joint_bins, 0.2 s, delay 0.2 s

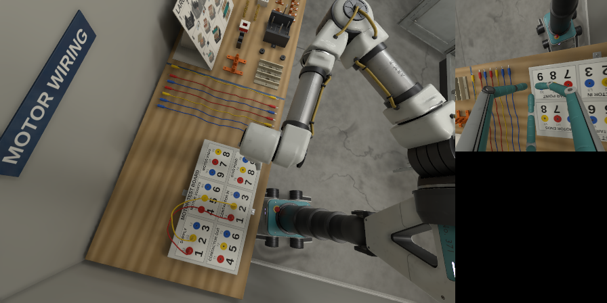R joints 95 56 -99 131 97 -98 33, 393 -249 144, -22 -18 -96, 72 63 -28, 20, tips 0 -16 200, 14 8 200, -14 8 199. Torso joints 430. Base. Camera 565 -60 847, -10 -25 -96, -99 -7 12

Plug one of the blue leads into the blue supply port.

121 126 119 94 150 119 134 29 128 128 128 128 128 128 128 128 128 128 128 128 128
